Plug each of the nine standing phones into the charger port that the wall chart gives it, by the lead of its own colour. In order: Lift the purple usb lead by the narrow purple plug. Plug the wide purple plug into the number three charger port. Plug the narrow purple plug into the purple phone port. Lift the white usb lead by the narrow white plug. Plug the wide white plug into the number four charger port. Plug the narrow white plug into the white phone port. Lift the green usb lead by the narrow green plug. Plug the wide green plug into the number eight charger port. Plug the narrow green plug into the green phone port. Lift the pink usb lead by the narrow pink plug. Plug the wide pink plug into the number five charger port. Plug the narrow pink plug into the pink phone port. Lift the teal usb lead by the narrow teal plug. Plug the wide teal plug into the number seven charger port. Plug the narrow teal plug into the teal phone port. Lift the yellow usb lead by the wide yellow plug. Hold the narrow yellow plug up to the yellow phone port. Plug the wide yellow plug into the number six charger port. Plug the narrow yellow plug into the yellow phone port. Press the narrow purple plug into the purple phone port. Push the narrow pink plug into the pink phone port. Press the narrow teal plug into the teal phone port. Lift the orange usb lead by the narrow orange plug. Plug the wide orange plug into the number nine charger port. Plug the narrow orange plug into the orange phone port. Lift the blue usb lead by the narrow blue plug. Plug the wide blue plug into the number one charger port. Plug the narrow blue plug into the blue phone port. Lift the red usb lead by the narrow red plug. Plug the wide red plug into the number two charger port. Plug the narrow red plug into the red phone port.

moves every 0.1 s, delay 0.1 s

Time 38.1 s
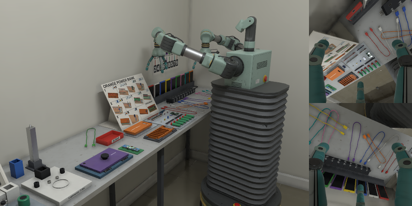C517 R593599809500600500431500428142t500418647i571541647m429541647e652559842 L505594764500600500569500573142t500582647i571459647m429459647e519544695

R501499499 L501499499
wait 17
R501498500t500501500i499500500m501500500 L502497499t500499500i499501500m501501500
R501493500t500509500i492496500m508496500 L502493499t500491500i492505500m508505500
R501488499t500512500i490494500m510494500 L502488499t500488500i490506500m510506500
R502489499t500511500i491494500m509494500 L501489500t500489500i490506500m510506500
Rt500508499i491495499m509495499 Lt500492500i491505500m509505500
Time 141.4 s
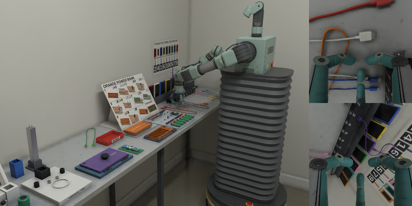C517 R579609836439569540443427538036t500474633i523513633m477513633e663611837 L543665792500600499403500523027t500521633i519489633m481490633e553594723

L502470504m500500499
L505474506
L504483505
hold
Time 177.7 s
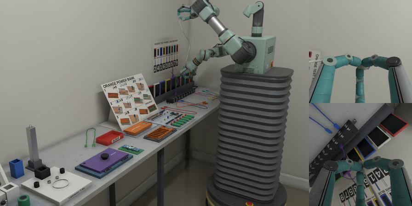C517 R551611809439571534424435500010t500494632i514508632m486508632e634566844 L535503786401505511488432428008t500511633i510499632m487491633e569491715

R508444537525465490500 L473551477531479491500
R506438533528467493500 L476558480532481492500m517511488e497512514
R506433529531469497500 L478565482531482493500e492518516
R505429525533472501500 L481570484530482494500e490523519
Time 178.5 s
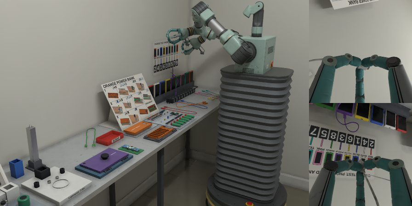C517 R555565830422553533450478416010t500494632i514508632m486508632e655544854 L520549775406526478522499402008t500511633i510499632m488491633e568501726

R500429495541486505500i477489480 L503569500534492502500e484537518
R498431489542489505500 L508568503536495501500e482538514
R497433486542492506500 L512568505536497500500e477543510
R495436483543495506500 L515564507537498498500e477542507
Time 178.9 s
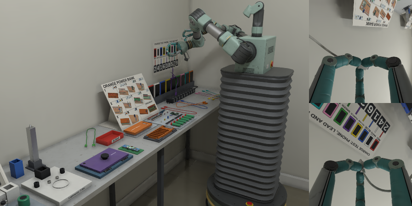C517 R554541829413530540465520409010t500494632i514508632m486508632e655534852 L521574776407533482531538413008t500511633i510499632m488491633e563512732

R495439481543497506500 L517560509538499497500e479542506
R494445480543500504500 L518554511539499496500
R494450478543502503500 L520550512540499495500t500492494i488502492m514511490
R494454474543505502500 L523545514541500494500t500493495i489502493m513510491e488533503
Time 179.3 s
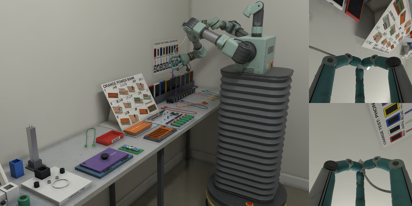C517 R552519824411503546466562429010t500494632i514508632m486508632e650526847 L526595780409541497534571439008t500511633i510499632m488491633e558525734

R494460472541507501500 L527542516540502493500i490501494m513510492e480548497
R495471476530506500500i476490480m524489479 L532533520530505493500e467579485
R496482483518504500500e489491491 L525520515520504495500t500492494i488502492m514510490e459611468
R497490489510503500500e492494493 L505505502512500499500t500491493i487503491m516511488e465624455
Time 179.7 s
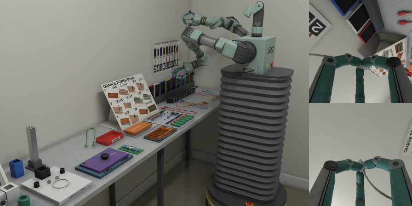C517 R550506816414482548462586465010t500494632i514508632m486508632e643519841 L537610787413546519540587472008t500511633i510499632m488491634e548548731

R498494492507502500500 L492499493508497501500t500490492i486504490m517512487e479597459
R499494492506502500500 L491499492507498502500e492554475
R500493492506502500500 L500501497507500501500e499526489
R501493492506502500500 L506502501507501500500t500491494i488502492m515510490
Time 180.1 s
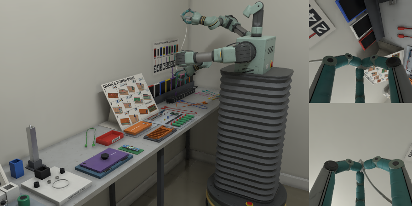C517 R548504813416477548461589474010t500494632i514508632m486508632e641517839 L535611787413544522541589482008t500511633i510499632m488491634e543572721

R501494493506502500500 L507503502507501500500t500493495i490501494m513509492
R500494493506502500500 L506504502507501500500
R499494492506502500500 L506505502507501499500m513510491e502514497
R498494492506502500500 L506504502507501499500e502515496
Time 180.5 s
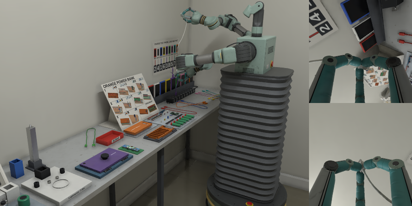C517 R548502811417474549461590482010t500494632i514508632m486508632e640515838 L537613788414543527541590489008t500511633i510499632m488491634e544577720

R498493490508503500500 L508505503508501498500e503517496
R497488482515507499500 L515509508518503497500e505526493
R494483471524511498500 L524516514528505494500e508539488
R493483467526512498500 L527517516531506493500t500492494i489502493e510541487
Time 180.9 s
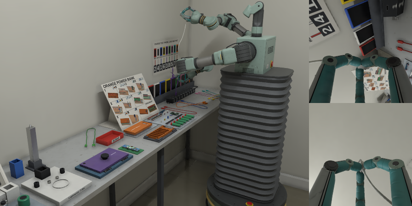C517 R547499807419468549461592496010t500494632i514508632m486508632e635512833 L541616791416541535544590502008t500511633i510499632m488491634e545586717

R493485469522511498500 L523512514527506493500i489503492m514510490e509533488
R497491480513507499500 L515506508517505496500t500496496i494500495m509508493e505518492
Lt500506500i504494499m499502497
L503500501503501500500t500513500i512490500m491497498
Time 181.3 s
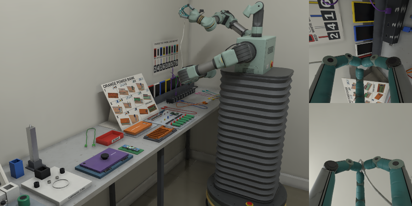C517 R545495798424458550465591523010t500494632i514508632m486508632e629508825 L548620796421535551552582524009t500512633i510499632m487491634e548596714

Lt500515501i514489501m490496499
R501499500500500500500 Lt500512500i512489502m490495500
Lt500504499i505495501m495497500
Rt500514487i476491480m525489478 Lt500500499m499499500
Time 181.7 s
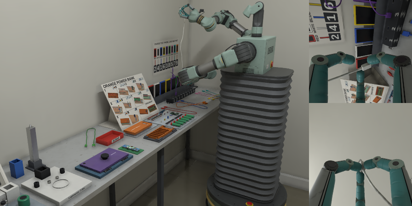C517 R545495798424458550465591523010t500494632i514508632m486508632e629508825 L548620796421534552552582525036t500527633i523488632m478487632e548596714

Li499500500
hold
hold
hold
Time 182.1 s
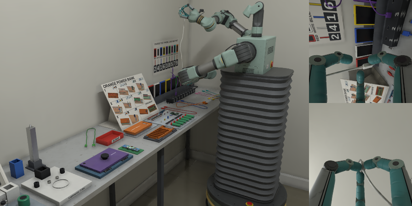C517 R545495798424458550465591523010t500494632i514508632m486508632e629508825 L548620796421534552552582525036t500526632i523487632m478487632e548596714

hold
hold
L500499499
hold
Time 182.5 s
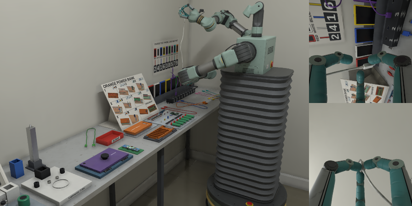C517 R545495798424458550465591523010t500494632i514508632m486508632e629508825 L548620796421534552552582525036t500526632i523487632m478487632e548596714

hold
hold
hold
hold
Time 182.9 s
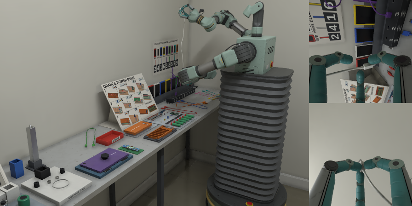C517 R545495798424458550465591523010t500494632i514508632m486508632e629508825 L548620796421534552552582525036t500526632i523487632m478487632e548596714

hold
L506498496
L512496492499500500500e506514496
L520492487495502499500e513526493
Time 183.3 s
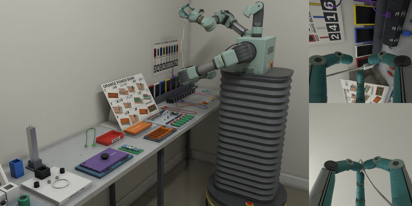C517 R545495798424458550465591523010t500494632i514508632m486508632e629508825 L549620796421534552552582525036t500526632i523487632m478487632e549598713

L525487484490503499500e518531494
Rt500513488i475491480m525489477 L523482485481507498500e514520500
L519479488474510497500e512511508
L512480492473512496500e509504511
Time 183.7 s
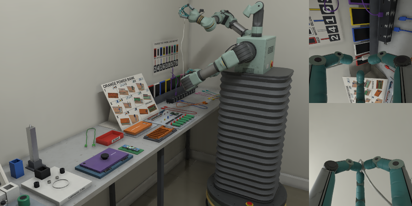C517 R545495798424458550465591523010t500494632i514508632m486508632e629508825 L556616791425543550555583510036t500526632i523487632m478487632e554606713

R501499499 L509483495475512496500e503495513
L507485497478511497500e483462515
L507485497481510497500e470439515
L505486495483509497500e471435512
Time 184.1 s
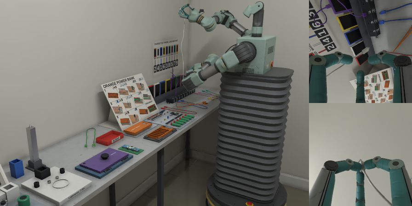C517 R545495798424458550465591523010t500494632i514508632m486508632e629508825 L560611789434560545557579477036t500526632i523487632m478487632e551597718

L504490495487506497500e482458506
Le493481503
hold
hold
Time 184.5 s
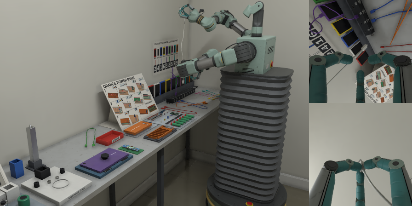C517 R545495798424458550465591523010t500494632i514508632m486508632e629508825 L560609788438568540557573462036t500526632i523487632m478487632e546585720

hold
hold
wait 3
L498507501500506500500e509535487
L492516504500511500500e511552475
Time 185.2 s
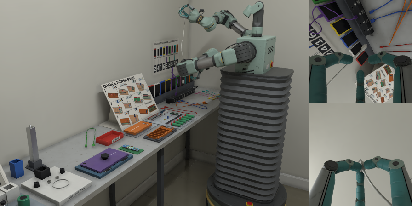C517 R545495798424458550465591523010t500494632i514508632m486508632e629508825 L560609788439568540557573462036t500526632i523487632m478487632e547587719

L486525505501516501500e508552464
L483525506502517503500e501534461
L483525508502519504500e493517461
L484524509502519504500
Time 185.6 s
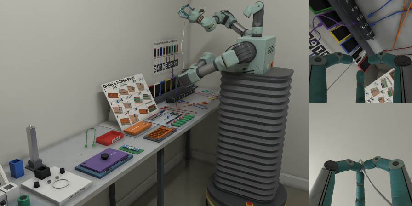C517 R545495798424458550465591523010t500494632i514508632m486508632e629508825 L556618791446568551549574453036t500526632i523487632m478487632e548601707

L488518507502515503500
Rt500512489i474492480m526489476
hold
hold
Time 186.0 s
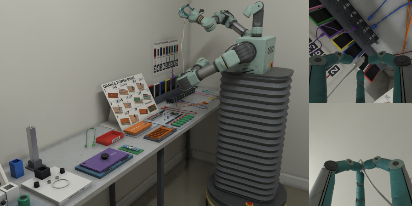C517 R545495798424458550465591523010t500494632i514508632m486508632e629508825 L552623793453565560539576448036t500526632i523487632m478487632e546602700

hold
L501499499
L501499499
hold
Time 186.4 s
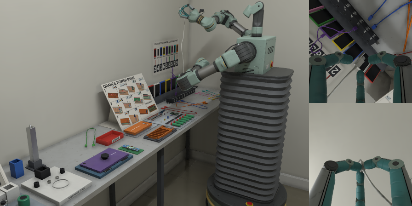C517 R545495798424458550465591523010t500494632i514508632m486508632e629508825 L552623793453565560539576448036t500526632i523487632m478487632e545601700

L499499499498506500500
L495499499496513499500
L490500498494524498500
L486500498494534497500
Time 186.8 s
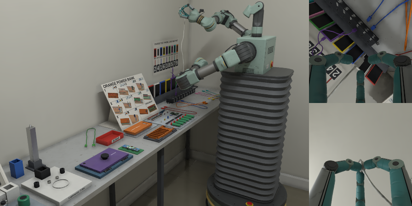C517 R545495798424458550465591523010t500494632i514508632m486508632e629508825 L551624794462568563532573440036t500526632i523487632m478487632e542597695

L485500498496539497500e478465462
L485499499498539498500e481464468
L485499502501537499500
L484500507502534499500
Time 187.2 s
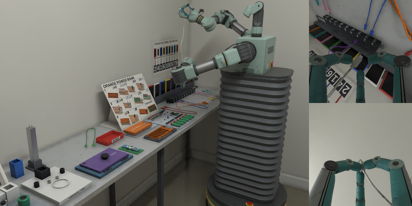C517 R545495798424458550465591523010t500494632i514508632m486508632e629508825 L546625793495572569502570428036t500526632i523487632m478487632e535586684

L487500512503526499500
L494499516503515500500
L502500514502507500500
hold
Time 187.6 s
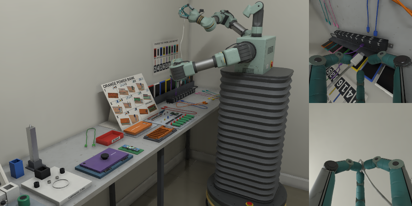C517 R545495798424458550465591523010t500494632i514508632m486508632e629508825 L543626798512569571487572432036t500526632i523487632m478487632e534583686

L504499503
hold
hold
Rt500511490i474492479
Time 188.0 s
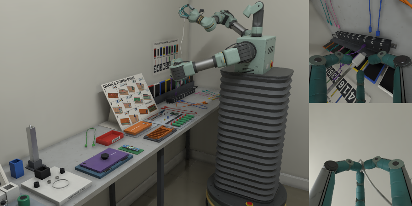C517 R545495798424458550465591523010t500494632i514508632m486508632e629508825 L544626799512569571486572432036t500526632i523487632m478487632e535583687

hold
hold
L501499500
hold
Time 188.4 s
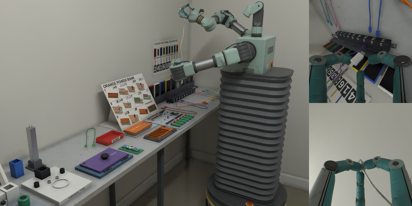C517 R545495798424458550465591523010t500494632i514508632m486508632e629508825 L544626799512569571486572432036t500526632i523487632m478487632e535583687

hold
hold
hold
hold
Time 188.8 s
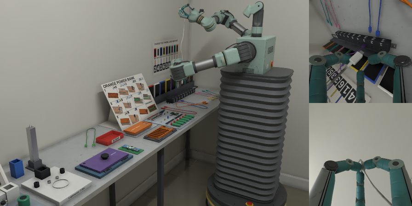C517 R545495798424458550465591523010t500494632i514508632m486508632e629508825 L544626799512569571486572432036t500526632i523487632m478487632e535583687

hold
hold
L505498496499494500500
L509498492497487500500
L514498487497478501500e504513497
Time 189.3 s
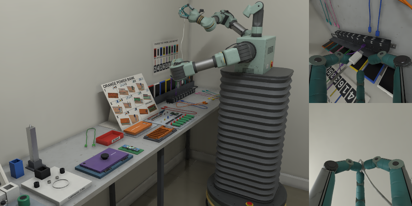C517 R545495798424458550465591523010t500494632i514508632m486508632e629508825 L545626798508570571491571430036t500526632i523487632m478487632e534583686

L516497484497472501500e507520500
L518497482498467501500e509524505
L518495483500464501500
L514494488502467502500
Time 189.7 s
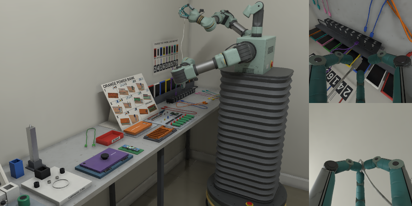C517 R545495798424458550465591523010t500494632i514508632m486508632e629508825 L550625792482572567516569429036t500526632i523487632m478487632e537590687

L510493495503473502500
L503494502502482501500
L498496507
L496498507
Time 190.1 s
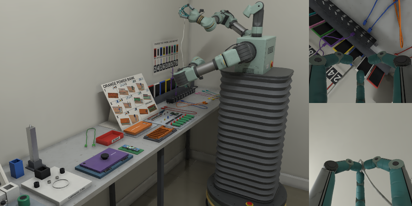C517 R545495798424458550465591523010t500494632i514508632m486508632e629508825 L551624792465570562532571437036t500526632i523487632m478487632e540593694

Rt500511491i473493479
hold
hold
Rt500510491m526490476
hold
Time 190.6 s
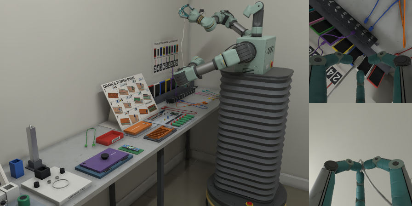C517 R545495798424458550465591523010t500494632i514508632m486508632e629508825 L550624793464570561532571437036t500526632i523487632m478487632e540593695

hold
hold
hold
hold
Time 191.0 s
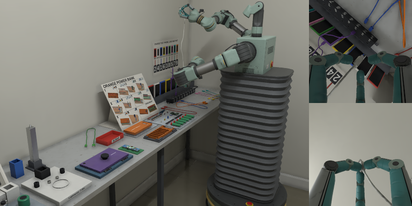C517 R545495798424458550465591523010t500494632i514508632m486508632e629508825 L550624793464570561532571437036t500526632i523487632m478487632e540593695

Rt500510492
Lt500499500i499501500m501501500
L504498502501508500500i498501499m502501499
L507498505502518498500i499500500m500500501
L507497505502519498500t500496500i496502500m504502500
L504497502502513499500
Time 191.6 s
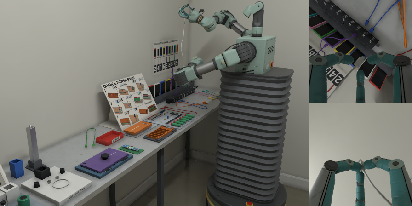C517 R545495798424458550465591523010t500494632i514508632m486508632e629508825 L551624794473570566525571435034t500525632i522487632m479488632e539592691

Lt500496500i496502500m504503500
Lt500497500i496503500m504502500
Ri473493478 Lt500497500i496503500m504502500
L502499500t500497500
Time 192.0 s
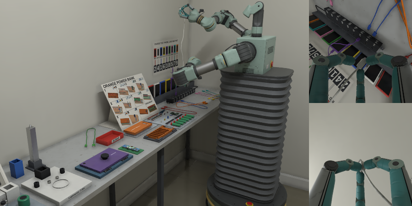C517 R545495798424458550465591523010t500494632i514508632m486508632e629508825 L552623794478569569520572434024t500520632i517490632m483490632e538592690

Lt500499500i499500500m500501500
Lt500498498i495502497m505503497
Lt500501500i499500500m500501500
Lt500497498i495503497m505503497
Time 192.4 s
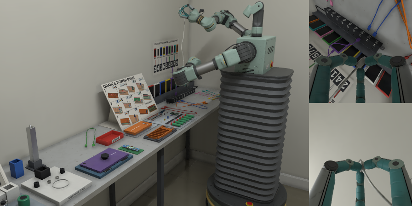C517 R545495798424458550465591523010t500494632i514508632m486508632e629508825 L552623794478569569520572434017t500518631i514492631m486492631e538592690

Lt500494497i492505495m509505495
Lt500491495i489507492m512506492
Lt500501502i502498502m498498502
Lt500503504i503496503
